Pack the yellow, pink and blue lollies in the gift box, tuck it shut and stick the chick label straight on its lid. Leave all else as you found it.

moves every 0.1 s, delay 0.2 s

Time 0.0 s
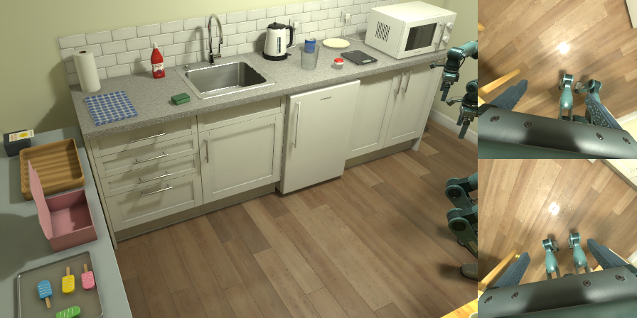C536 R759739713500600500535500594110e814697763 L746743633500600500535500594110e788699573

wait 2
L500500498
L499499496501499500500
L498498493501497500500
L498497491502496501500e507502494
L498497488503496501500e510503491
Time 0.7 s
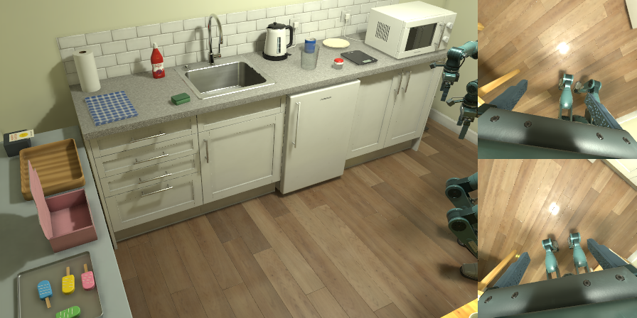C536 R759739713500600500535500594110e814697763 L746743632500600501534499594110e788700572

L498497486503496501500e510505489
L498498484503495501500e510507488
L498498482504495500500e512509487
L498498481505494500500e512511486
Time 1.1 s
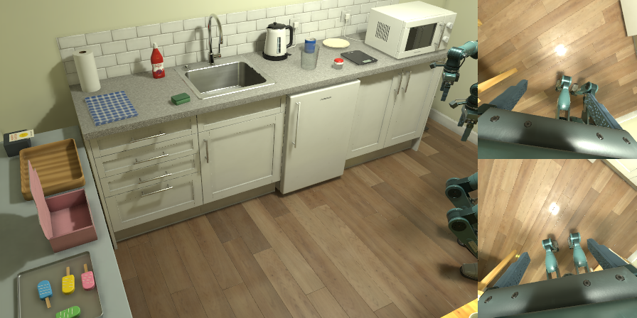C536 R759739713500600500535500594110e814697763 L745742626498600505527495596110e793702567

L499499480506494500500e512513485
L499501480506494500500e512515485
L499503480507494500500e512518485
L499504481507495499500e511520485
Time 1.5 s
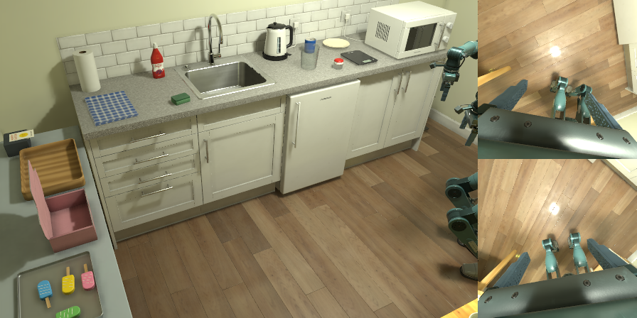C536 R759739713500600500535500594110e814697763 L745742619498599513520488597110e797706562

L500505482508496499500e508521486
L500507484509496498500e507524486
L499509487509497498500e505525488
L498510490509498498500e502526490
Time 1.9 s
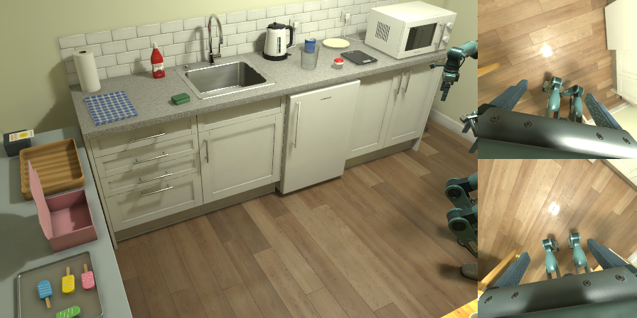C536 R759739713500600500535500594110e814697763 L745744611498597525512476596110e802715556

L498511494509499498500e499526492
L498512498509501498500e495528494
L498513502508503497500e492527496
L497512506508504497500e489527498
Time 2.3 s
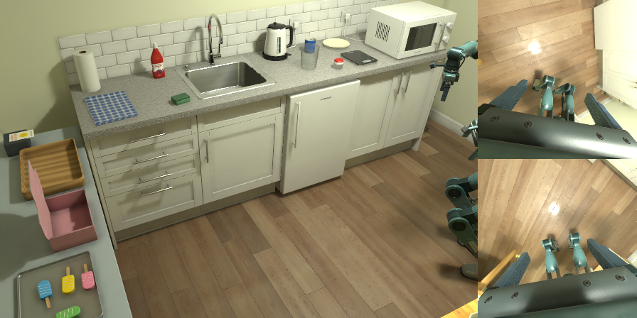C536 R759739713500600500535500594110e814697763 L744748607500592538509462592110e803727551

L496511511508505498500e485524501
L496509515506506498500e482522503
L496508518505507499500e480519505
L495507520504508499500e478517508
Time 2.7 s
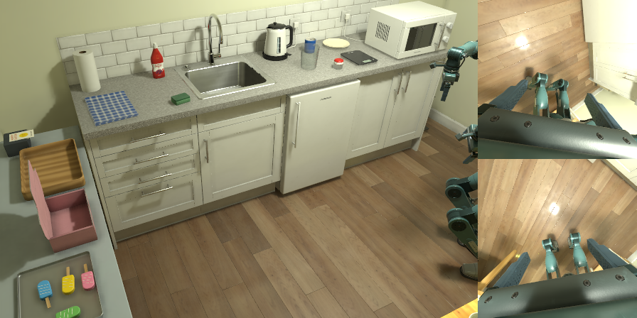C536 R759739713500600500535500594110e814697763 L742753611506587549514451586110e798738550

L495505522503509499500e475514511
Re500498501 L493505525502508499500e474508513
Re500501501 L491506527500507498500e473502515
Re501502500 L489505529497507499500e470498518
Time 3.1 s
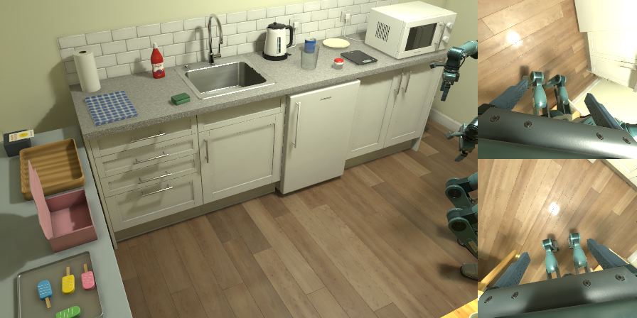C536 R759739713500600500535500594110e814696763 L740756620514584552523446581110e789746553

L489504529495506499500e471494521
Re500498499 L490503527494505500500e474490520
L491502525493504501500e478484520
L491500523491503503500e480482520
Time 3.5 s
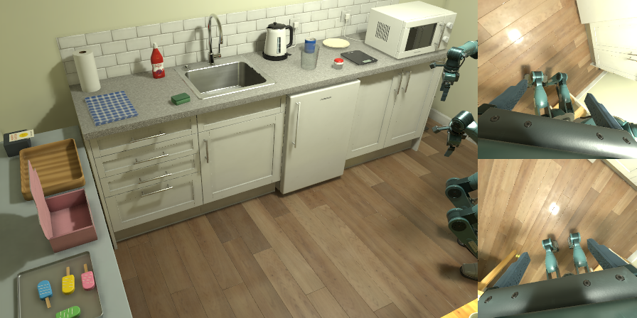C536 R759739713500600500535500594110e814696763 L735758634521587545531451581110e773744563

L492498520491503503500e483481519
L492497516490502504500e487477518
L492496513490501505500e489477518
L492495511490501505500e492476517
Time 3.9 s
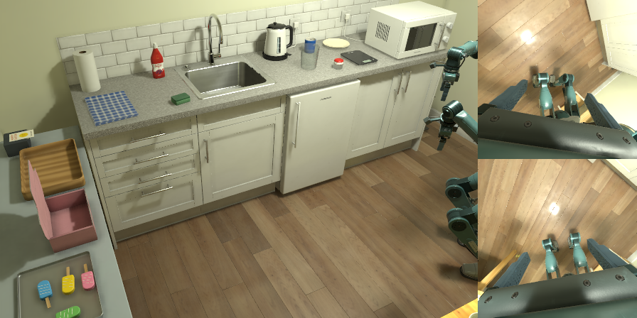C536 R759739713500600500535500594110e814696763 L731758642518593531537464586110e766735571

L492495508490500505500e495476515
L492493505490499505500e497477514
L493493503491498505500e499479512
L494493501492498505500e501481509
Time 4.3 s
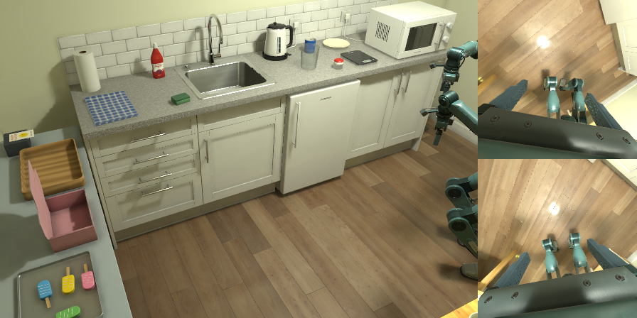C536 R759739713500600500535500594110e814697763 L728756646512598518539479590110e763728577

L494493499493498505500e502483508
L494493499494498505500e503484507
L495494499495499504500e503487506
L497495499496499503500e502490505
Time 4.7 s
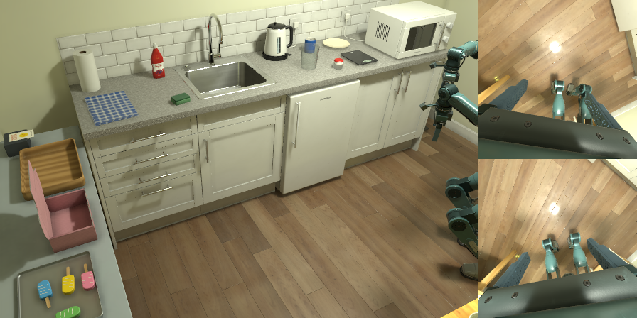C536 R759739713500600500535500594110e814696763 L725752646505600506537493593110e763719581

L498496499497499502500e501493504
L498498499498499501500e501495502
hold
hold
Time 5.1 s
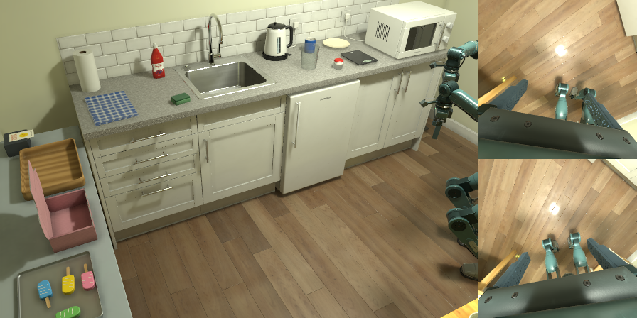C536 R759739713500600500535500594110e815697763 L724750645500600500536499593110e764714584

hold
L500500500 B501500500
B505501501
B511501503
B517502505
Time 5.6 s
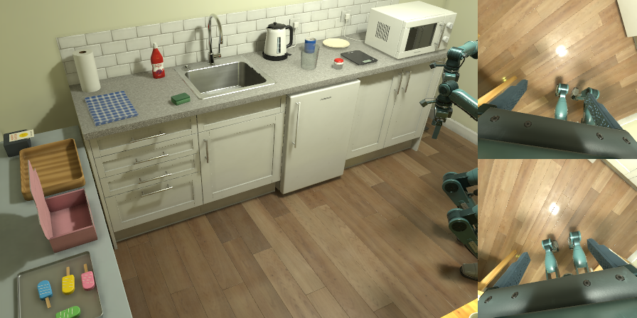C536 R759739713500600500535500594110e814696763 L724750645500600500535500594110e764714584

B522502506
B527503507
B532504509
B537504510
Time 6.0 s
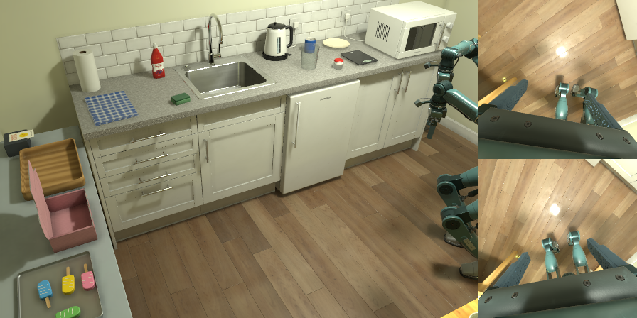C536 R751739714500600500534500594110e807696764 L716750645500600500534500594110e759714584

B542505511
B546505513
B550506514
B554506515
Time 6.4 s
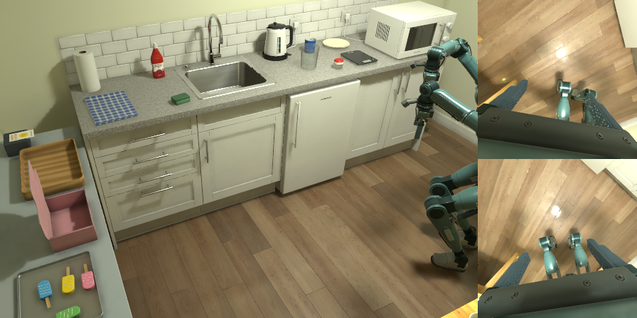C536 R733739714500600500531500595110e789696767 L701750645500600500531500595110e746714586

B558507515
B561507516
B564508517
B566508518
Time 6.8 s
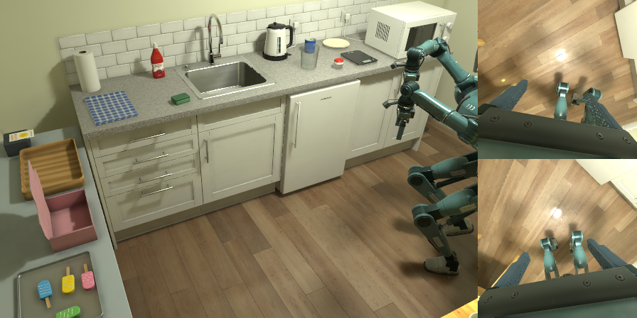C536 R708739715500600500526500596110e762696769 L679750644500600500527500596110e727714586

B568509519
B570509520
B572509520
B573508519
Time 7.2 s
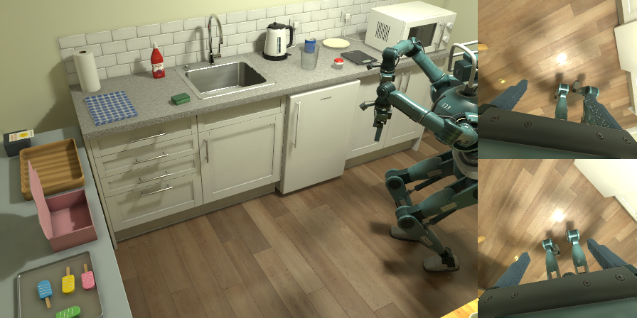C536 R677739713500600500521500598110e729696771 L652750641500600500521500598110e704714586

B574509520
B574509520
B573509520
B573509520
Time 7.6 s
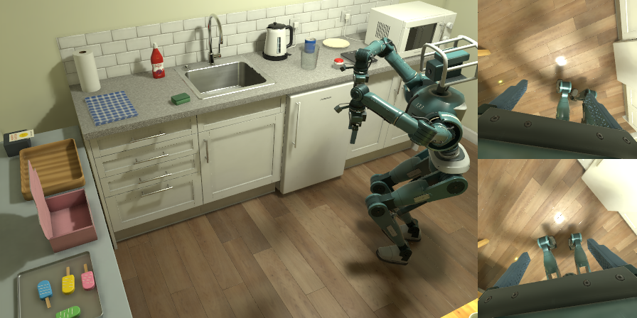C536 R643739710500600500515500599110e692696770 L623750636500600500515500599110e678714585

B571509520
B570509519
B569508519
B567508518
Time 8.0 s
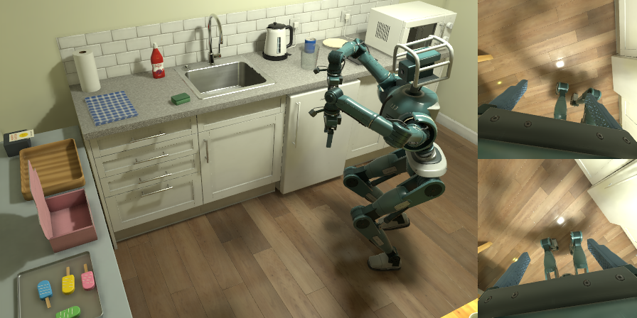C536 R610739704500600500509500600110e655696768 L594750629500600500509500600110e653714582

B564508517
B561507516
B557507516
B554506515
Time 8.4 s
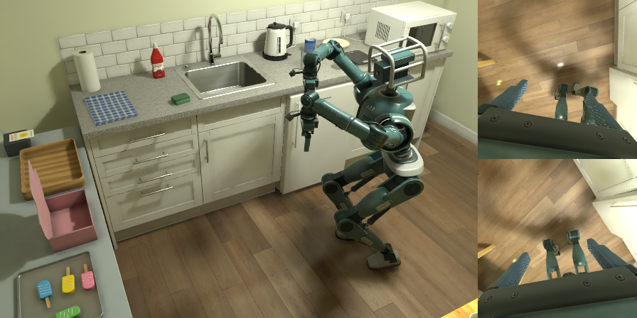C536 R581739697500600500504500600110e621696763 L569750622500600500504500600110e629714577

B550506514
B546505512
B541505511
B537504510
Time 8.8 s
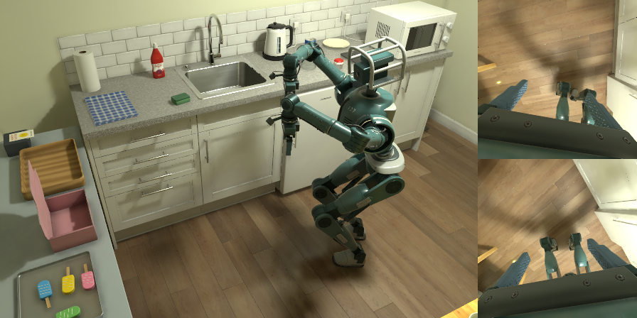C536 R557739691500600500499500600110e594696758 L548750615500600500499500600110e610714573

B533504509
B528503507
B522503506
B517502505
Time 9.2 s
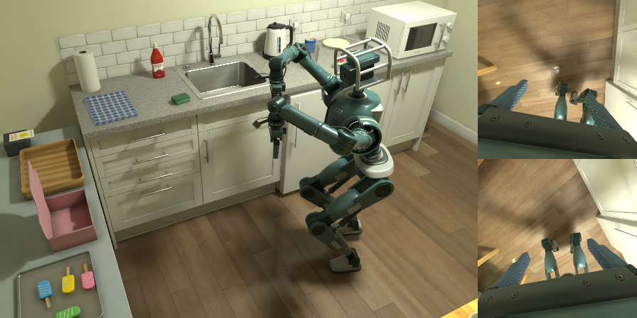C536 R541739686500600500496500600110e575696754 L535750610500600500496500600110e597714569

B511501503
B506500502
B503500501
B505501501
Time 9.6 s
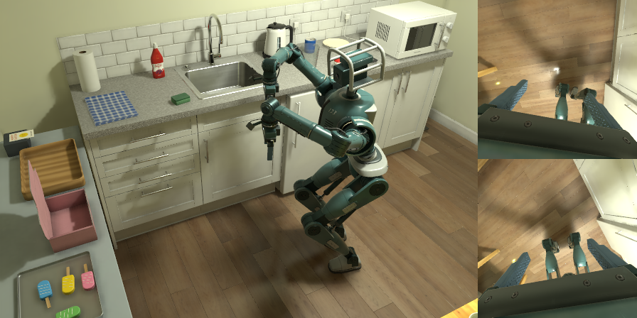C536 R535739684500600500495500600110e566696752 L529750608500600500495500600110e591714568

B510501502
B516502504
B521502506
B527503507
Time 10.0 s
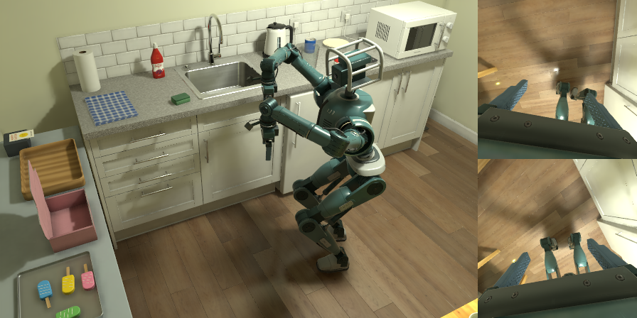C536 R532739683500600500494500600110e563696751 L527750607500600500495500600110e589714567

B532504508
B536504510
B541504511
B546505512
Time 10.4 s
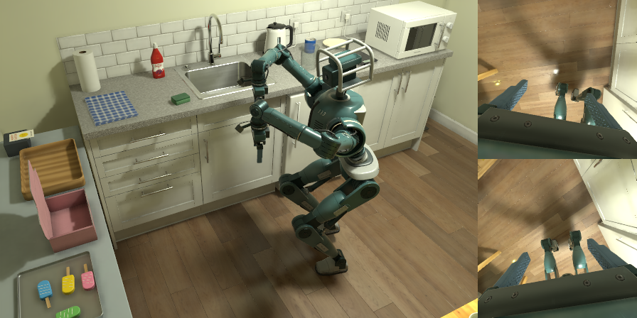C536 R520739678500600500492500600110e551696748 L517750602500600500492500600110e581714564

B550506513
B553507514
B556507515
B561507516
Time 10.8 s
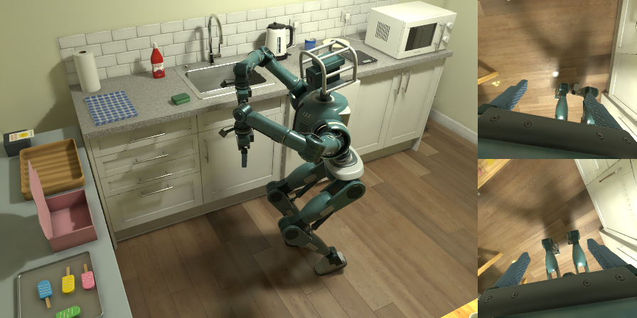C536 R500739670500600500488500599110e529696741 L499750594500600500489500599110e566714559

B564507517
B566508518
B568508518
B571509519
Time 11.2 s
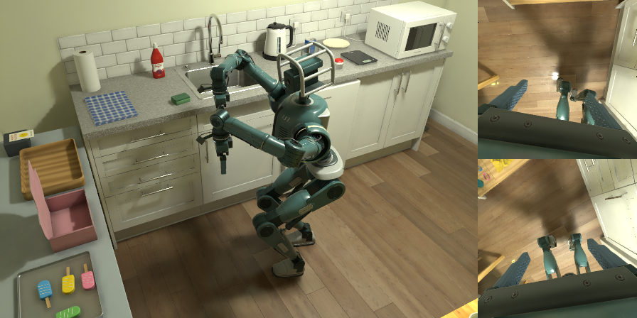C536 R474739659500600500483500599110e501696732 L478750583500600500484500599110e546714551

B572509519
B573509519
B573509519
B573509520
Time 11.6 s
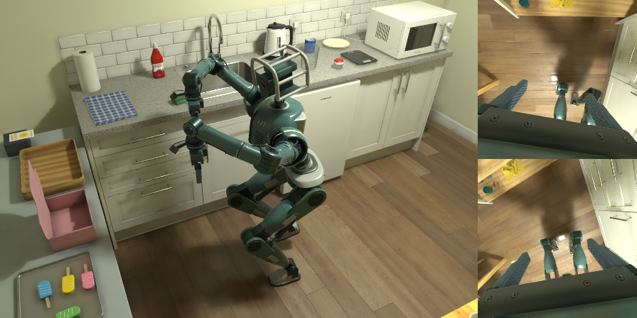C536 R445739644500600500478500598110e468696718 L453750568500600500478500598110e524714541

B574509520
B573509519
B572508519
B572508519
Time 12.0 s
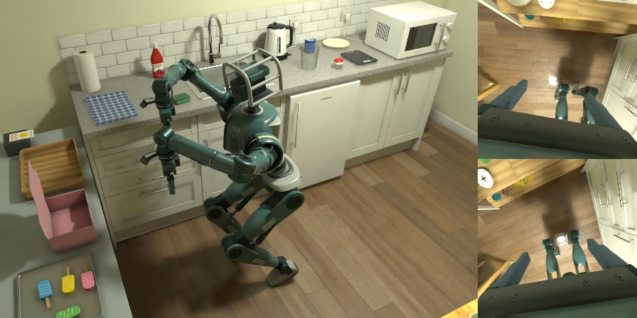C536 R416739627500600500472500596110e435696702 L428750551500600500472500596110e500714528

B569508518
B567509518
B565508518
B563507517
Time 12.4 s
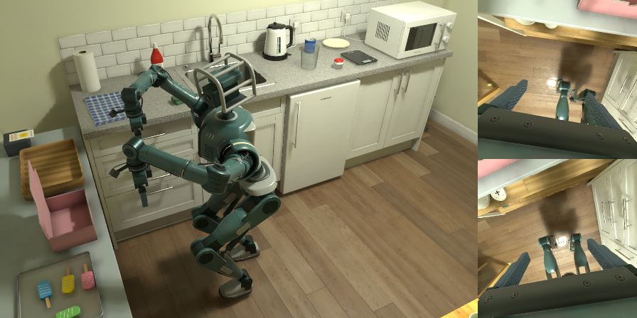C536 R389739609500600500467500594110e403696685 L406750535500600500467500594110e479714515

B559507515
B555507514
B551506514
B548505513
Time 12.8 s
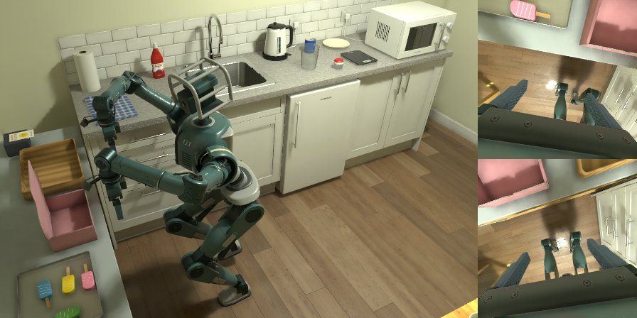C536 R367739592500600500462500593110e376696668 L387750518500600500462500593110e460714503

B544505512
B539505510
B534504509
B529503508
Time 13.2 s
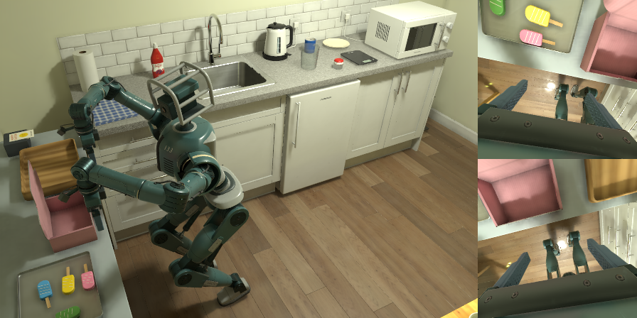C536 R350739578500600500459500591110e356696654 L373750506500600500459500591110e447714492

B524502507
B519502505
B514502503
B508501502
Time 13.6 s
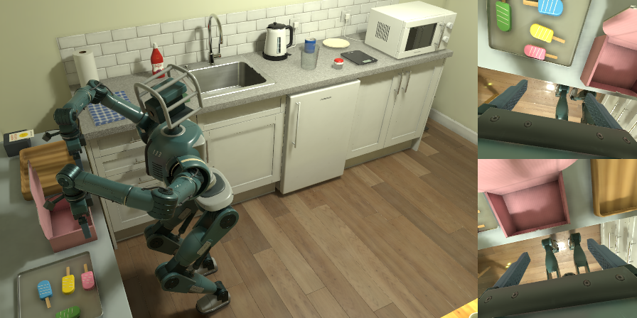C536 R340739570500600500456500590110e342696644 L365750497500600500457500590110e437714484

hold
hold
hold
hold
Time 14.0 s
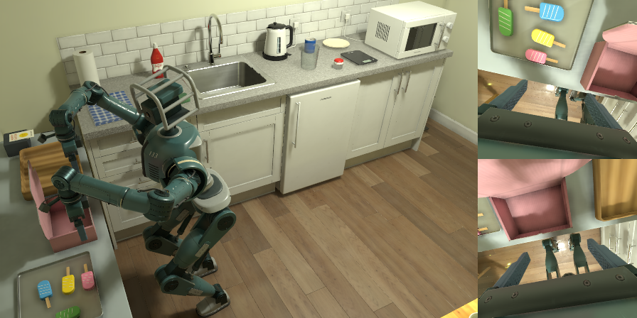C536 R338739568500600500456500590110e340696643 L363750496500600500456500590110e436714483

R499501501500500500494 L499501499500499500493
R495502507 L498504496500494500500
R489504514500500500485 L496509492500487500479
R480508523 L492517485500477500500
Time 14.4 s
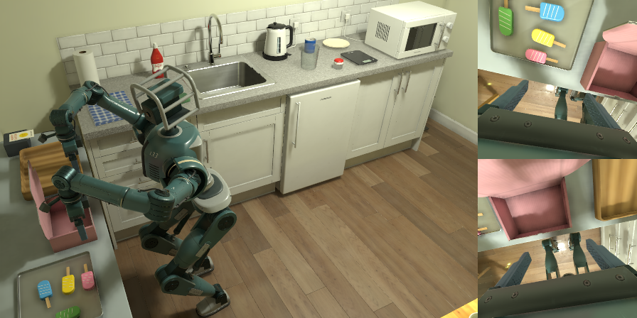C536 R338739569500600500456500590104e340696643 L363750496500600500455500589103e436714483

R474511531500501500480 L488524479500467500474
R470512536e491510534 L485530474501459499500e492506499
R470512538500500500482e493510534 L484533470501454499481e490506500
R472511535e495510530 L484534470500453500500
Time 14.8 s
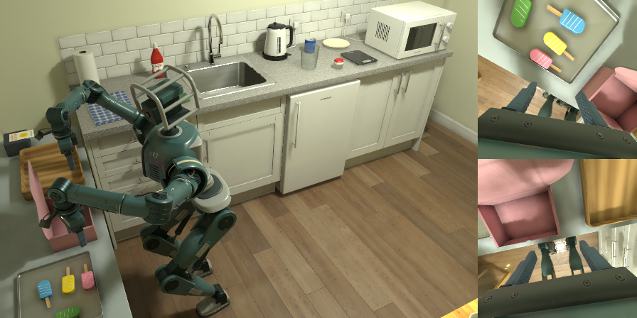C536 R329743580500600500457500590077e336700652 L359759488500600500423500564072e435716483

R475510531501500500493 L484534470500454500496
R482507522501501500500 L486530472500458500500
R489504512 L488526476500464500500
R496502505 L492517484500475500500
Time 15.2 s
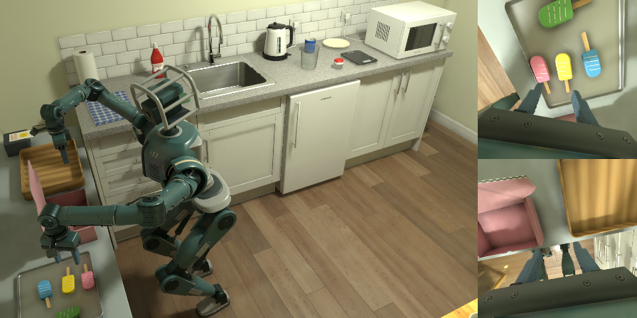C536 R317748594500600500457500590059e334704666 L353773475500600501400500501055e429719482

L495509492500486500500
R500500500 L498503497499494500500
hold
L500500500
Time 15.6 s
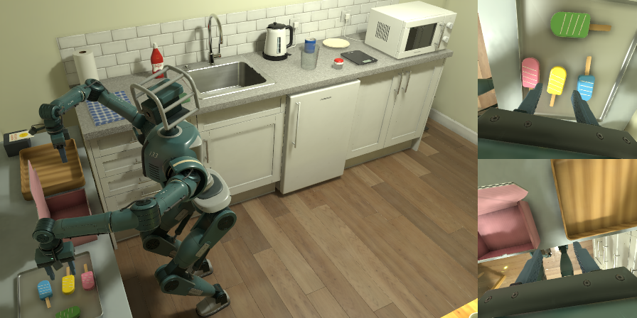C536 R315748596500600500457500590059e333706668 L350780469500600501405500469055e424723482

hold
L500501501
L500507501
L501514502500499500500
L501520502
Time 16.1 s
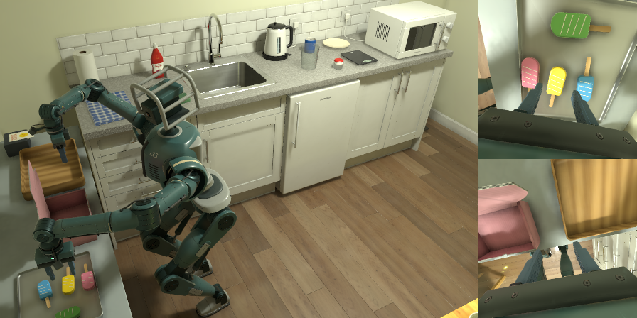C536 R315748596500600500457500590059e333706668 L350781469500600500405500469055e424723482

L501522502500499500497
L500521501
L500519501e498505499
L500515500500500500497e499502500
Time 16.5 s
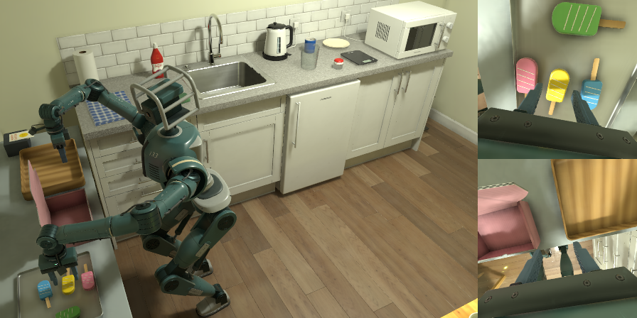C536 R315748596500600500457500590059e333706668 L350789470500600500406500467052e425726481

L500510500
L500505500500500500497
hold
L500501500500500500497
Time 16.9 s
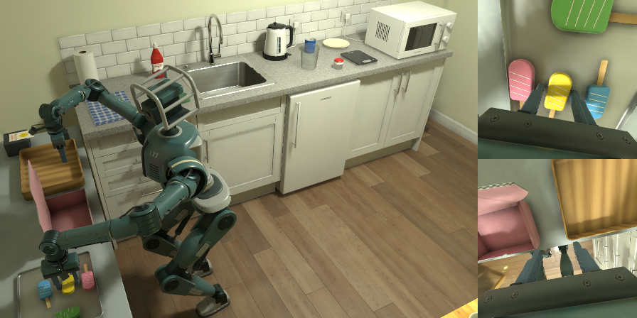C536 R315748596500600500457500590059e333706668 L350795470500600500406500467046e424727481

hold
L500500500500500500497
hold
L500499500500500500497
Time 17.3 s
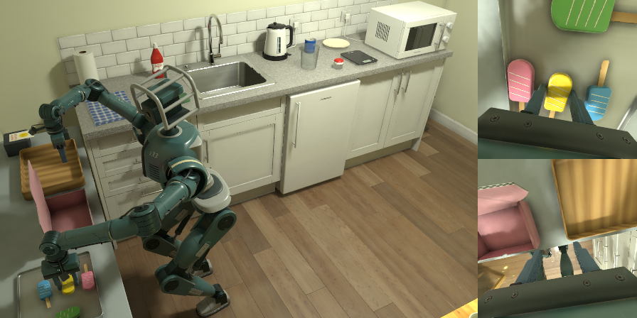C536 R315748596500600500457500590059e333706668 L350795470500600500406500467041e424727481

hold
L500500500
L500500500500500500497
hold
hold
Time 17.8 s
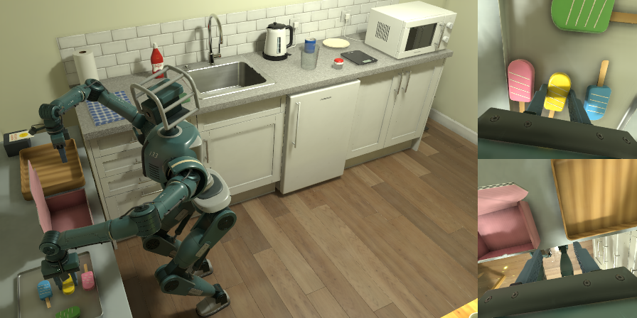C536 R315748596500600500457500590059e333706668 L350795470500600500406500467037e424727481

L500491500500500500497
L500480500
L501468501500503500500
L503462503500507500500
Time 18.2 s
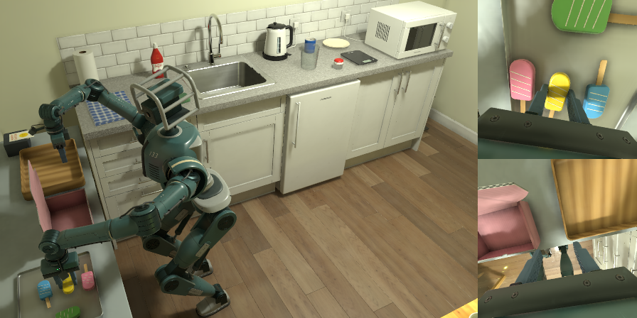C536 R315748596500600500457500590059e333706668 L350792470500600500406500467035e424727481

L505467505500513500497
L507477507500517500500
L508485507500518500500
L508490507500519500500e509496499
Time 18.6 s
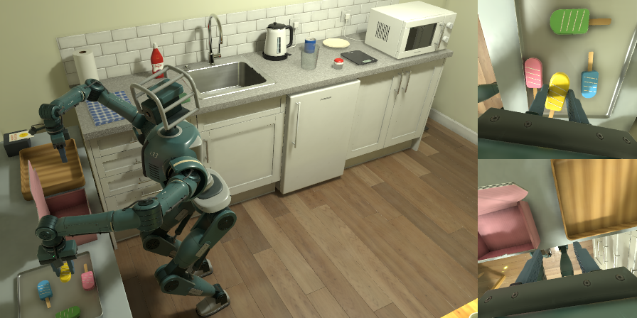C536 R315748596500600500457500590059e333706668 L352778472500600500402500481034e426722482

L509492509500523500500e510496499
L511493511500528500500e512498498
L514493513500535501500e515502496
L516494515500541501500e516502496
